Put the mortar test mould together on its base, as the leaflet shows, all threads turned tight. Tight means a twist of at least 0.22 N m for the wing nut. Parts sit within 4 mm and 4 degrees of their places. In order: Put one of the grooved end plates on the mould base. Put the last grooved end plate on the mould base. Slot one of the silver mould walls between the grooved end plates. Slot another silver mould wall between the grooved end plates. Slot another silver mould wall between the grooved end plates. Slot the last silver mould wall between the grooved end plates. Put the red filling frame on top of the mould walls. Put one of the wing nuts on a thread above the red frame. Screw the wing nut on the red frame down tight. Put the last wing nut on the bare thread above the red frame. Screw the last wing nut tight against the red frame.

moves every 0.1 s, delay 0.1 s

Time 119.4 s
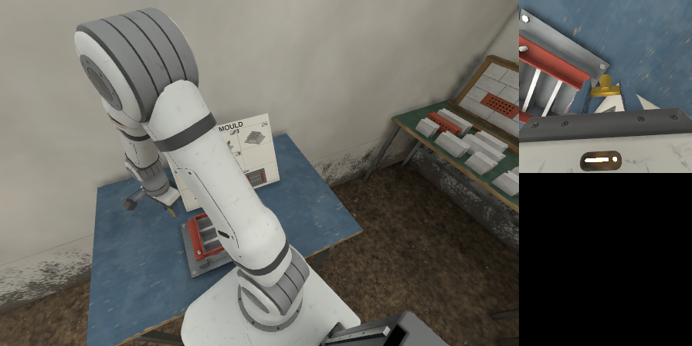C548 R427660349500600500412500548042e470525316 E460550

B493500500
R500499500 B482500500
B470500499
B460500499
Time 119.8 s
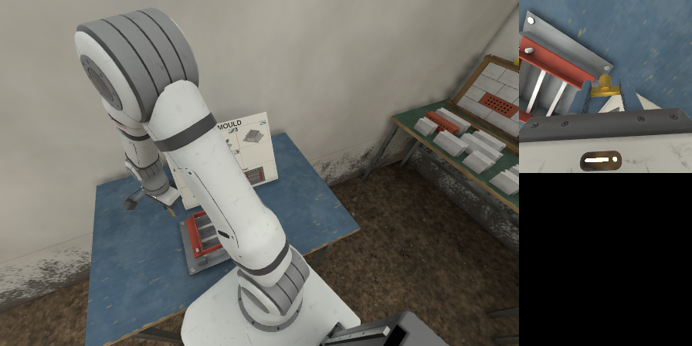C549 R428660349500600500412500548042e470525316 E460550

B453500499
B450500499
B451500498
B456500498
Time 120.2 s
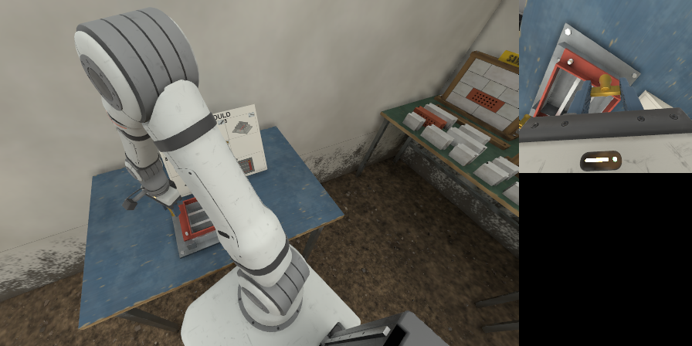C548 R427660349500600500412500548042e470525316 E460550

B464500498
B476500498
B489500498
hold
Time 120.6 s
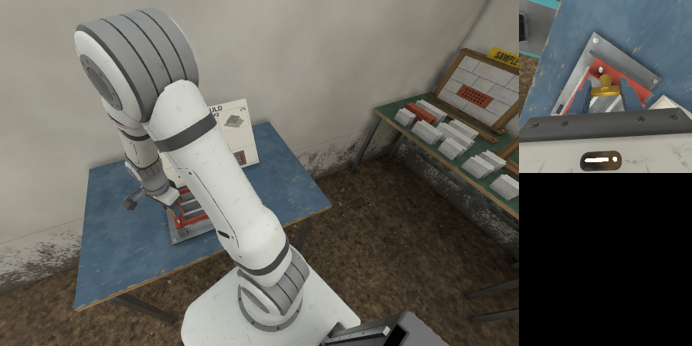C548 R427660349499600500412499548042e469525316 E460550

hold
hold
hold
hold
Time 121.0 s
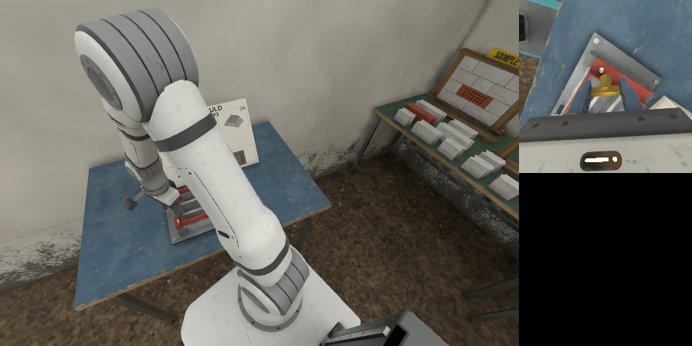C548 R427660349500600500412500548042e470525316 E460550

hold
R502505498 B500500500
R503509496
R503511495
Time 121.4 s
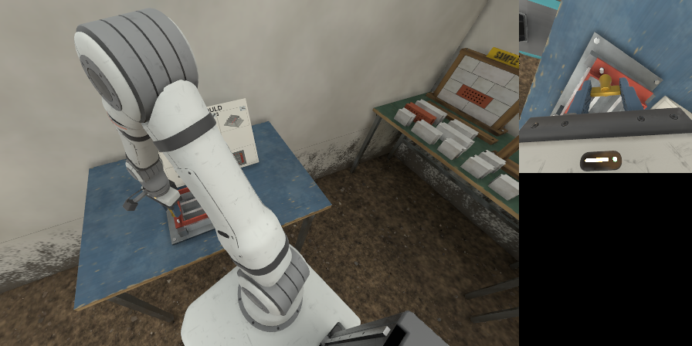C548 R428662348500600500412500548042e469526316 E460550

R502509496500499500500
R501508498
R501507499
R500505500
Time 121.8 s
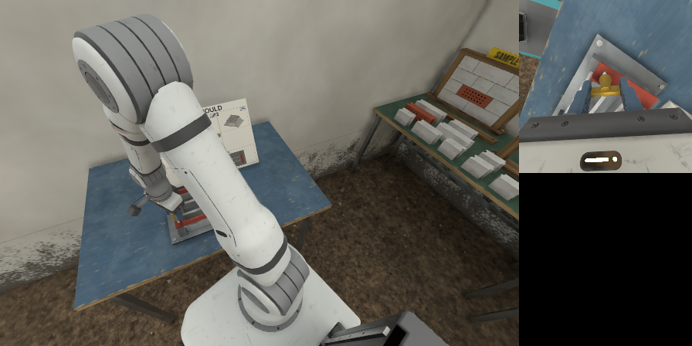C548 R429666347500600500412500548042e467528318 E460550

R500502500
R500500500
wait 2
R501502500
R501504500
